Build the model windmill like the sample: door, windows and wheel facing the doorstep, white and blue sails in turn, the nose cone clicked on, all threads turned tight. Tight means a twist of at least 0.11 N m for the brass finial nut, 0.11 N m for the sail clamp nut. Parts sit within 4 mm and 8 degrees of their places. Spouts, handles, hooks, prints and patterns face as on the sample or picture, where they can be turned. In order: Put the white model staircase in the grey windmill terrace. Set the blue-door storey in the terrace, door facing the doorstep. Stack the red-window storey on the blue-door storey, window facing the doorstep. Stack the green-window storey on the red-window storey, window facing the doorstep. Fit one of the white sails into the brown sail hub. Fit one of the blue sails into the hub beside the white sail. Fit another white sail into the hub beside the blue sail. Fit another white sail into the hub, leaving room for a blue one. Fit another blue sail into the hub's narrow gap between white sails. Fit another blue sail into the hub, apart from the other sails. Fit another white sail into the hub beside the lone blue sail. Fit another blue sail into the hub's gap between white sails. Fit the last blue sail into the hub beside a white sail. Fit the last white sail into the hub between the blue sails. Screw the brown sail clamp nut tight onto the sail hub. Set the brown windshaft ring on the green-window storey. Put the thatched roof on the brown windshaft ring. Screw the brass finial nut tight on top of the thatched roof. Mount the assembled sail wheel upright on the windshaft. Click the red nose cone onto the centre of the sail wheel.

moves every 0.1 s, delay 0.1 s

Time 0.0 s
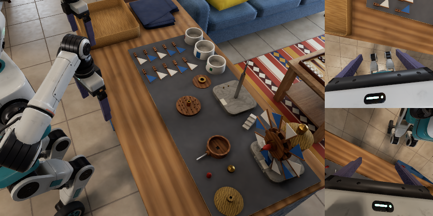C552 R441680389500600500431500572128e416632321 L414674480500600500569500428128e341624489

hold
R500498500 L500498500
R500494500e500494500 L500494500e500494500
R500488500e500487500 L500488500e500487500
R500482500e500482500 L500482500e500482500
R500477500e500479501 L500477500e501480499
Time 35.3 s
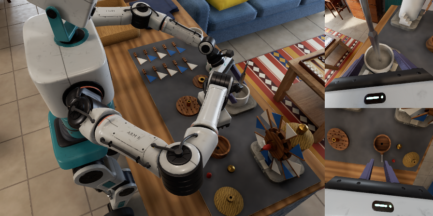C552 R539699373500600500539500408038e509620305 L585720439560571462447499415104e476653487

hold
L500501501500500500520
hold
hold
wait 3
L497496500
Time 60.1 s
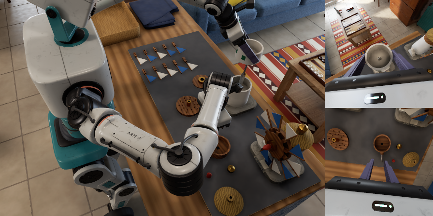C552 R539699373500600500539500408038e509620305 L585664442563577503505501400095e475613475

hold
hold
hold
hold
L500505500500499499500
L500510500
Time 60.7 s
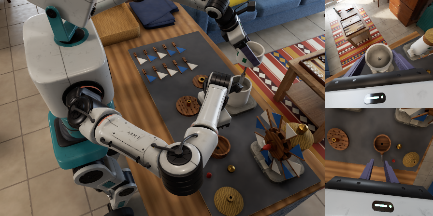C552 R539699373500600500539500408038e509620305 L586664441564577503505500400095e476614473

L500515500
L500519500
L500528500
L500535500e502512503
L500533500e503512501
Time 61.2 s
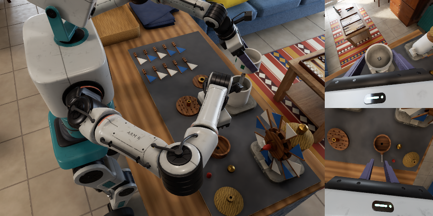C552 R539699373500600500539500408038e509620305 L586674441564576504505500400095e477618475

L500525500e502510501
L500520500e502509500
L500520500e501508500
L500524500e502510500
L500527501e502513500
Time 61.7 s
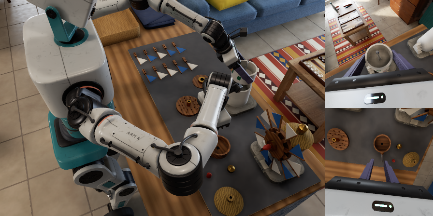C552 R539699373500600500539500408038e509621305 L586689440564576504505500400095e478624475

L500522500e502511499
L500514500e501507499
L500506500e500503500
L500502500e500501500
hold
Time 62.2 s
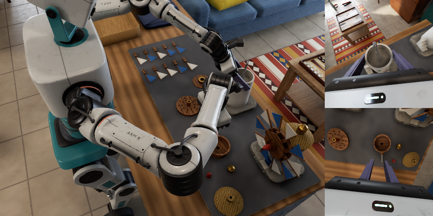C552 R539699373500600500539500408038e509621305 L586699441565576504505500400095e479628475

hold
L500501500500500500519
hold
hold
hold
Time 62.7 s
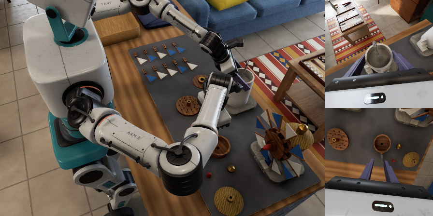C552 R539699373500600500539500408038e509620305 L586699441565576504505500400095e479628475

hold
hold
L499498500
L496494500
L491488500
L484482500
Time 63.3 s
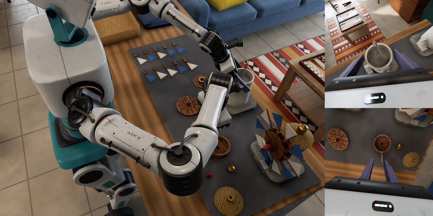C552 R539699373500600500539500408038e509620305 L585698441565576504505500400114e479627475

L480478503501502502460
L476478514504506505460e487476522
L473481525507511509460e485479526
L471489535510515512500e484488531
L469498540510518513460e484495533
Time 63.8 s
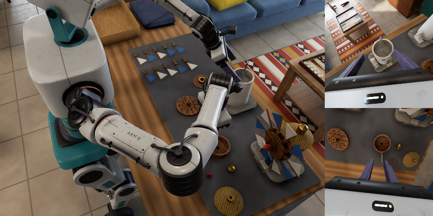C552 R539699373500600500539500408038e509621305 L573687447560580503496506400103e473615486

L468509541509519513460e485501532
L469518539508519513460e486508530
L471526536506518512460e489514527
L473531534505518511463e490517524
L474532534504518511500e491517520
